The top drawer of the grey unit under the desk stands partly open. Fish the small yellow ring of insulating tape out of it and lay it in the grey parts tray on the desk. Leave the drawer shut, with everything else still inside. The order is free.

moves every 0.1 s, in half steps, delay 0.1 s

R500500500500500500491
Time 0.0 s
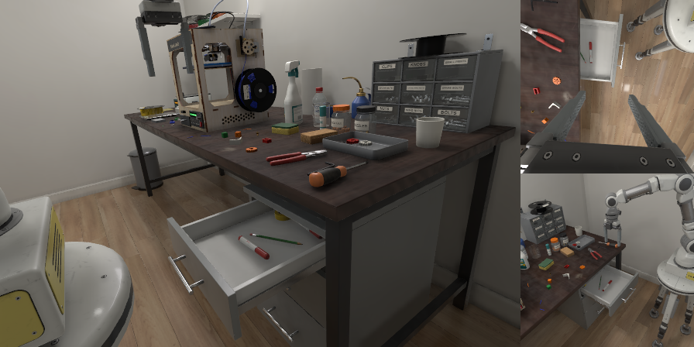C520 R448500428500600500416500445080e417418350

R500514500500506500500
R502538500500514500488
R504568501500524500500
R507594503500532500492
R507610503500538500500
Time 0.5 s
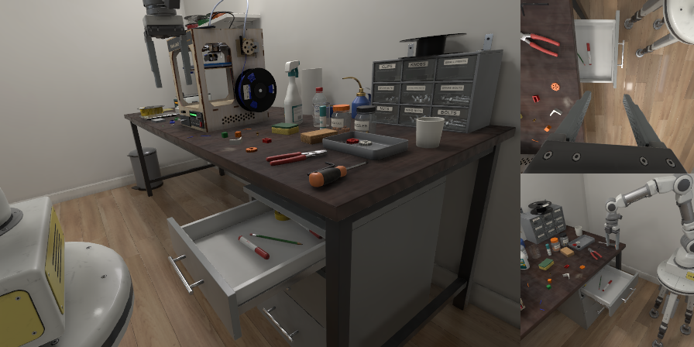C520 R448508428500600500411500455053e418419352

R509620502500540500494
R509620504500542500500
R511624504500542500495
R511622504500542500500
R511624506502542500496
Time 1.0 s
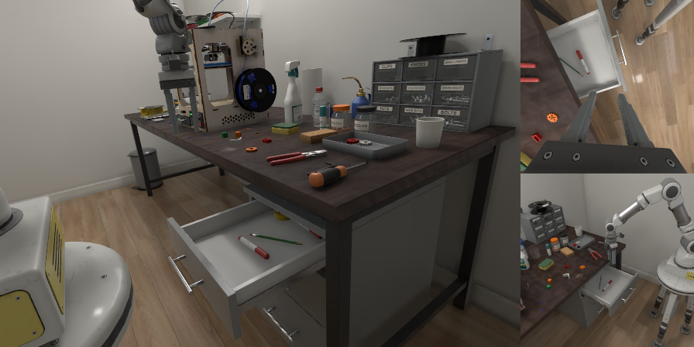C520 R450538429500600499401500488041e421425364

R511620506502544500500
R509616504500544500497
R507608503500542500500
R504602501500542500497
R502596500502542498500
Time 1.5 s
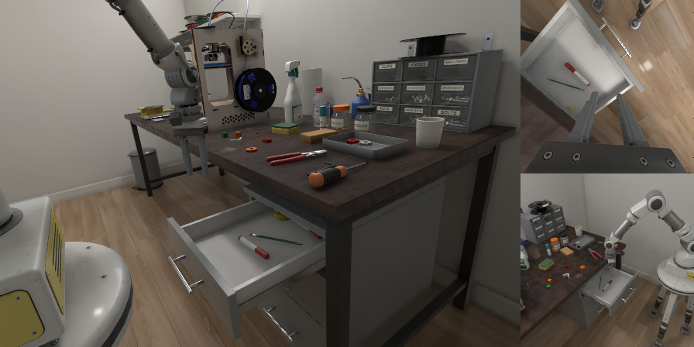C520 R453567430499600500403500525031e425438379

R500588498500542498500
R497580495500542500500
R494572493500542500500
R490564492502542500500
R486558491502542500500
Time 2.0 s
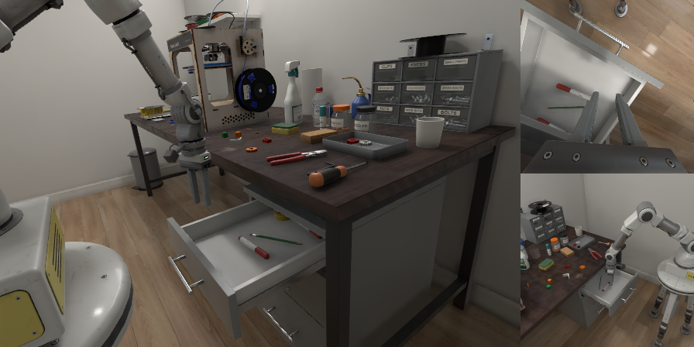C520 R452587429500600499418500558031e426451390

R485560487500542500500
R483568487500540500500
R485580489500532500500
R488584490500524500500
R488580490500514500500
